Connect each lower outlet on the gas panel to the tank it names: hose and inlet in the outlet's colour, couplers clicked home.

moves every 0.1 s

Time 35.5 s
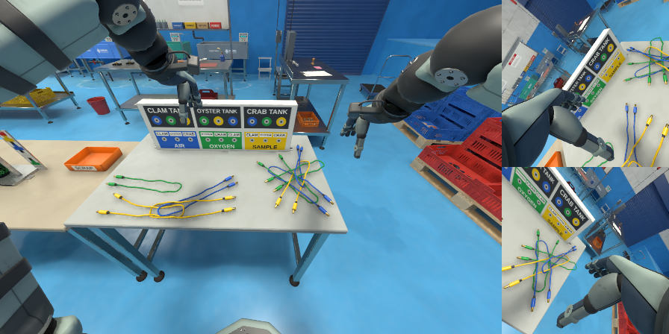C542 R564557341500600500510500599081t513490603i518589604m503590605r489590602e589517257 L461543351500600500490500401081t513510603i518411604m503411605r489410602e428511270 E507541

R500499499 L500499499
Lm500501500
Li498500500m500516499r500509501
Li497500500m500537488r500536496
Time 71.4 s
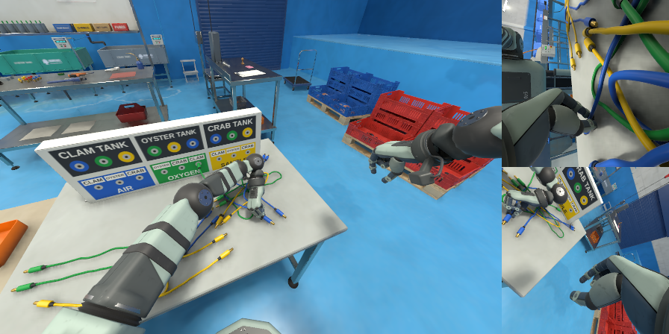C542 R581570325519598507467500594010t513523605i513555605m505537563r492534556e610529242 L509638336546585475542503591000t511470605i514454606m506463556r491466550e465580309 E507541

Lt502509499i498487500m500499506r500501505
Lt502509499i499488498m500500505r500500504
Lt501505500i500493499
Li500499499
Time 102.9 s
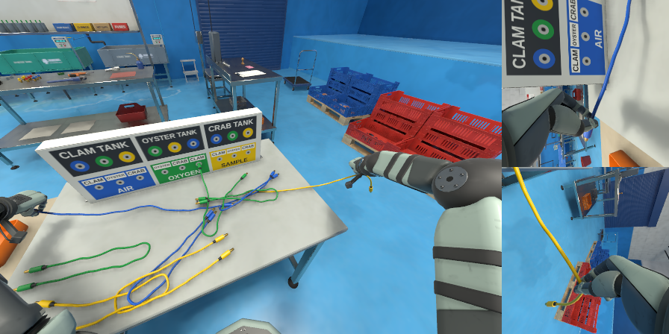C542 R613620377556582511487496599000t512535606i514545606m506538553r492536547e581543288 L329613322444582510487504401000t513468605i513453606m506462553r491465547e399530270 E507541

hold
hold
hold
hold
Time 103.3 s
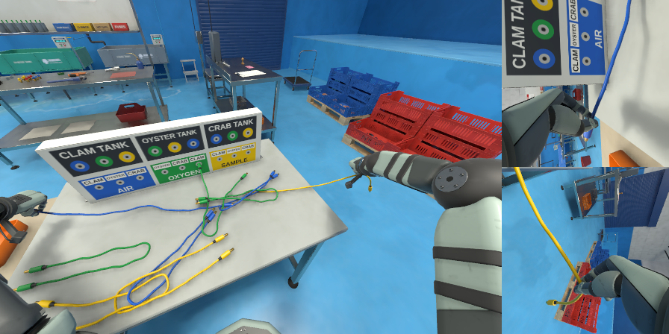C542 R613620377556582511487496599000t512535606i514545606m506538553r492536547e581543288 L329613322444582510487504401000t513468605i513453606m506462553r491465547e399530270 E507541

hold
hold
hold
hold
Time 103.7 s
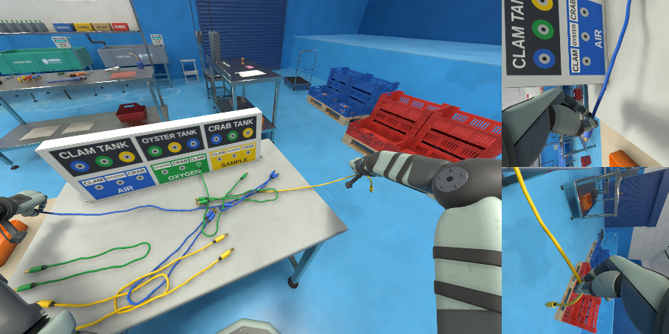C542 R613620377556582511487496599000t512535606i514545606m506538553r492536547e581543288 L329613322444582510487504401000t513468605i513453606m506462553r491465547e399530270 E507541

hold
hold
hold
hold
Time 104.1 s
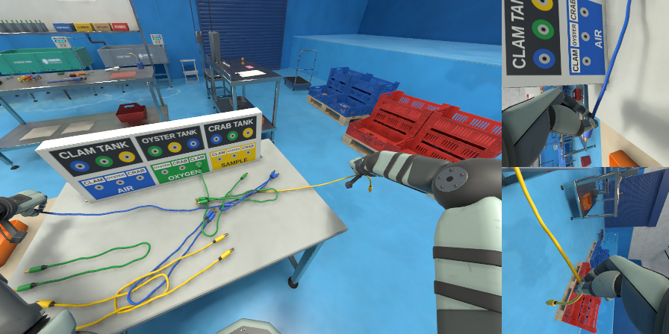C542 R613620377556582511487496599000t512535606i514545606m506538553r492536547e581543288 L329613322444582510487504401000t513468605i513453606m506462553r491465547e399530270 E507541

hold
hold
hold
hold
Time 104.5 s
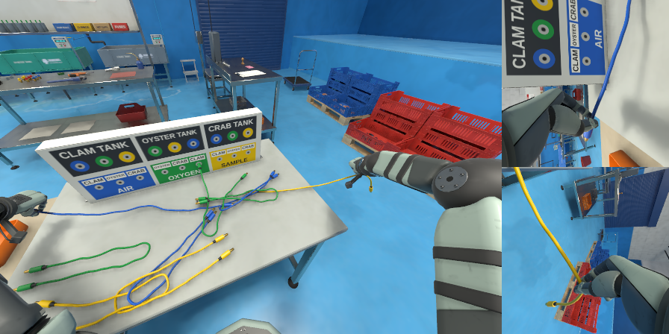C542 R613620377556582511487496599000t512535606i514545606m506538553r492536547e581543288 L329613322444582510487504401000t513468605i513453606m506462553r491465547e399530270 E507541

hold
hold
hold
Re506505500
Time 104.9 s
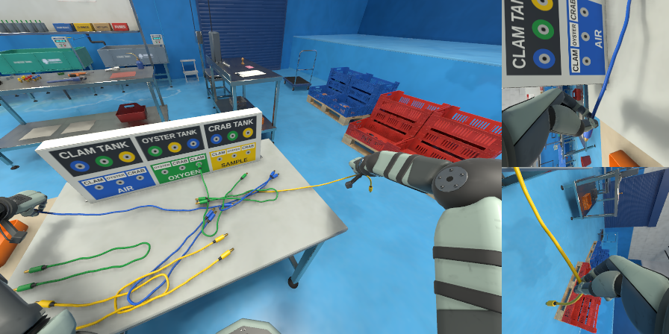C542 R613620377556582511487496599000t512535606i514545606m506538553r492536547e581543288 L329613322444582510487504401000t513468605i513453606m506462553r491465547e399530270 E507541

Re514508497
R502500499e518511496
Re517511496
R501499499i505473486e516512497
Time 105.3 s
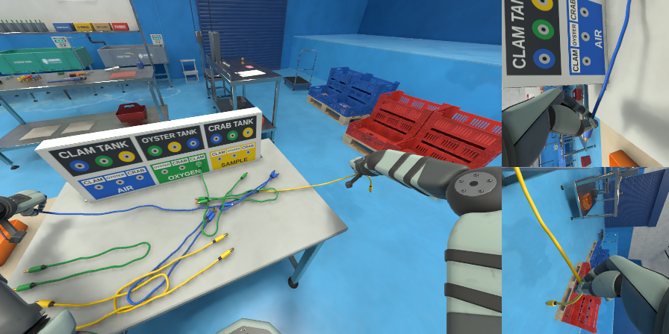C542 R613620377556582510487496599000t512535606i514545606m506538553r492536547e588545286 L329612322444582510487504401000t513468605i513453606m506462553r491465547e399530270 E507541

R500499499e516514497
Re515515497
Re513515498
Re512516499
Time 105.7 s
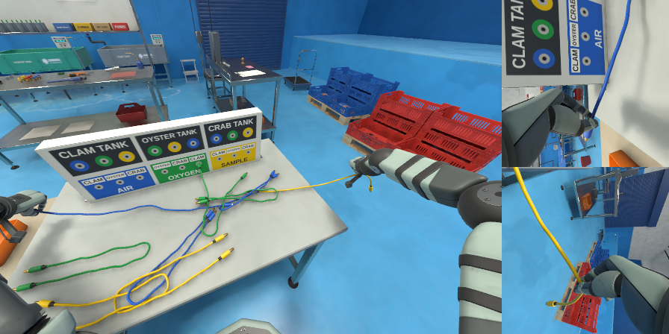C542 R613619377556582510487497599000t512535606i514545606m506538553r492536547e594551284 L329612322444582510487504401000t513468605i513453606m506462553r491465547e399530270 E507541

Re511516498
Re510517499
R500499499e508516499
R499496499501501501500
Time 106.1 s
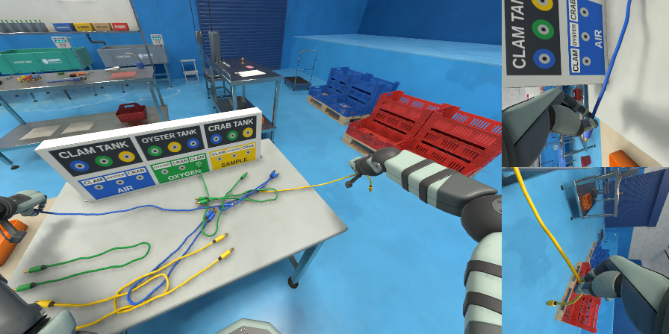C542 R613619377556582510487497599000t512535606i514545606m506538553r492536547e599557283 L329612322444582510487504401000t513468605i513453606m506462553r491465547e399530270 E507541

R496491498501501502500
R492482498500502504500
R489476497499503506500
R483470496499504508500
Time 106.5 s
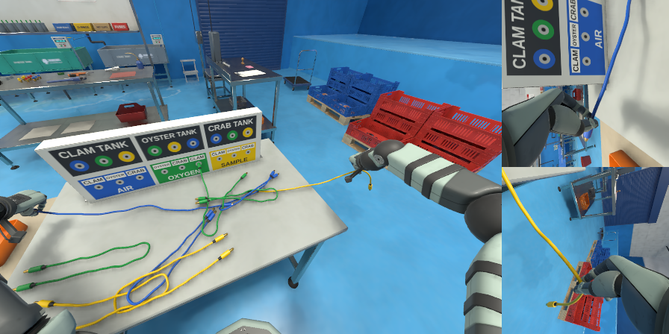C542 R610613376552585508490496599000t512535606i514545606m506538553r492536547e599554282 L329612322444582510487504401000t513468605i513453606m506462553r491465547e399530269 E507541

R478467494500506509500
R472468492500508510500
R468474489500509510500
R463480487500510509500
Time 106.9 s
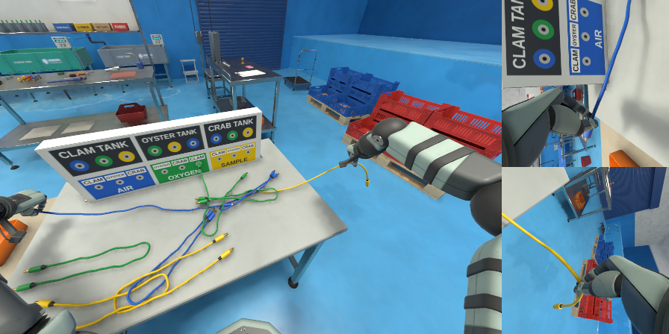C542 R598601373540591503501496600000t512535606i514545606m506538553r492536547e595547282 L329612322444582510487504401000t514468605i513453606m506462553r491465547e399530270 E507541

R459485485500511509500
R457489484501511508500
R456491483501511508500
R456493482502512508500e478484504
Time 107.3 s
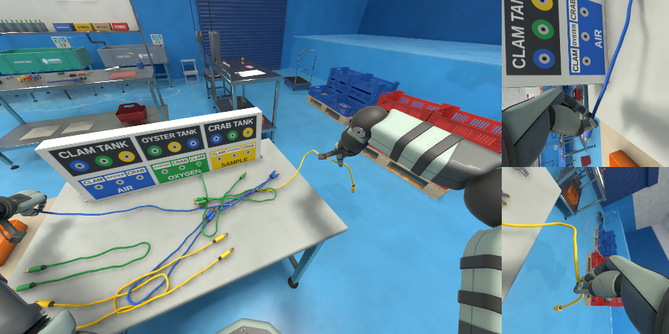C542 R579596366529596499518496598000t512535606i514545606m506538553r492536547e588542284 L329612322444582510487504401000t514468605i513453606m506462553r491465547e399530270 E507541

R457496482502512508500e473479502
R456497482502513508500e470477500
R457499482503513508500e468479499
R457501482503513509500e467479498
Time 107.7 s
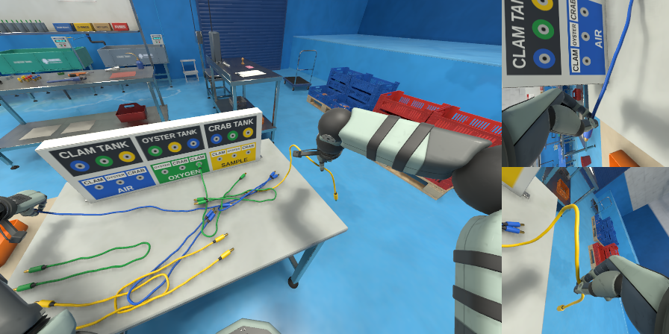C542 R560595359518598499536495593000t512535606i514545606m506538553r492536547e577533283 L330612322444582510487504401000t514468605i513453606m506462553r491465547e399530270 E507541

R457502481503513509500e464480496
R457501482503512508500e461482495
R457502482504512507500e459485494
R457502483504511507500e461489495
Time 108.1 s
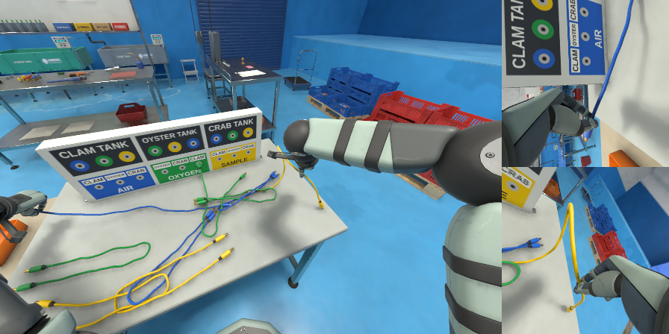C542 R541596352506600502552495585000t512535606i514545606m506538553r492536547e561525281 L330612322444582510487504401000t514468605i513453606m506462553r491465547e399530270 E507541

R457503483504511507500e469499501
R459504485504510507500
R460506486504509506500
R459506486505509505500
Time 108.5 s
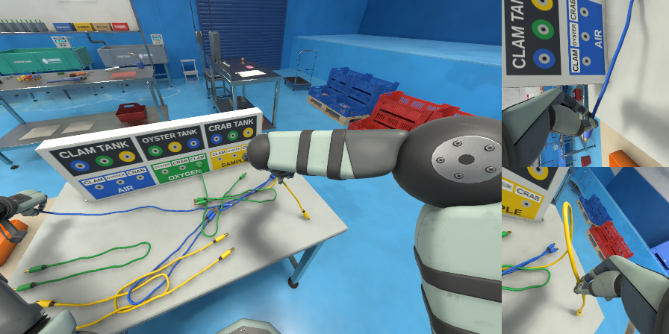C542 R523598346497600508564496576000t512535606i514545606m506538553r492536547e549525281 L330612322444582510487504401000t514468605i513453606m506462553r491465547e400530270 E507541

R459506486505509505500
R462507487505508505500
R467509488504507505500
R474512491503505504500e479515506
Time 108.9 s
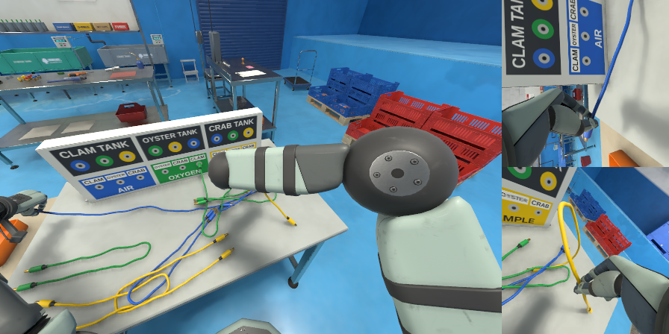C542 R506601341491598515573496568000t512535606i514545606m506538553r492536547e536528281 L330613322444582510487504401000t514468605i513453606m506462553r491465547e400530270 E507541

R482514494502504503500e486519510
R491514497e492517510
R496513498501501501500e495513507
R499509498e497509505
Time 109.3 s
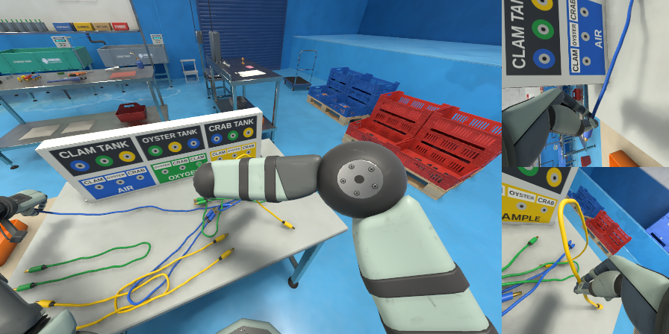C542 R501607340489598518576497565000t512535606i514545606m506538553r492536547e532534284 L330612322444582510487504401000t514468605i513453606m506462553r491465547e400530270 E507541

R501506498
hold
hold
hold
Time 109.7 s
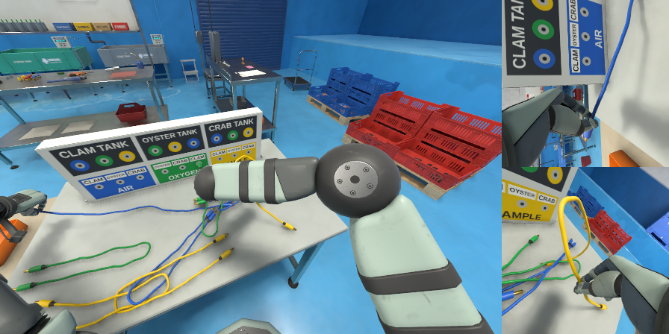C542 R500609340489598518576497565000t512535606i514545606m506538553r492536547e532535285 L330612322444582510487504401000t514468605i513453606m506462553r491465547e400530270 E507541

R501499500
R501498501500497499500
R502496503500493499500e502493497
R503493507500487499500e507486493
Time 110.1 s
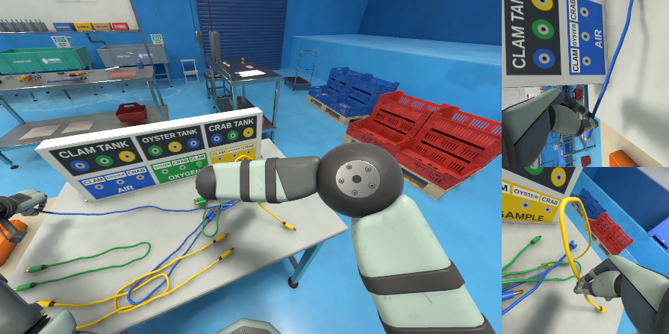C542 R501608341489598517573496568000t512535606i514545606m506538553r492536547e533534284 L330612322444582510487504401000t514468605i513453606m506462553r491465547e400530270 E507541

R504492510499483499500e513486494
R504495510498481498500e516491498
R504501510498481497500
R503510507497484496500
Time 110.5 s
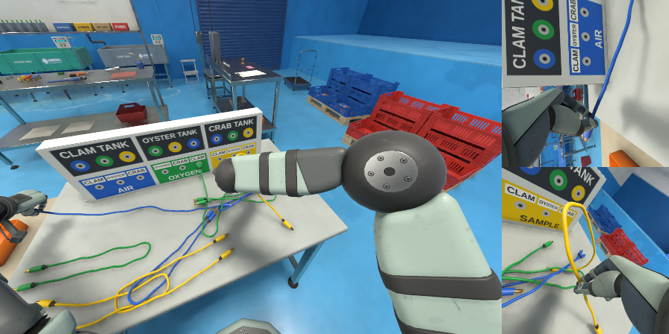C542 R502607345488599512553496585000t512535606i514545606m506538553r492536547e539530284 L330612323444582510487504401000t514468605i513453606m506462553r491465547e400530270 E507541

R501519502497488495500
R500526499497491494500
R500530497497493493500
R501529497497495494500
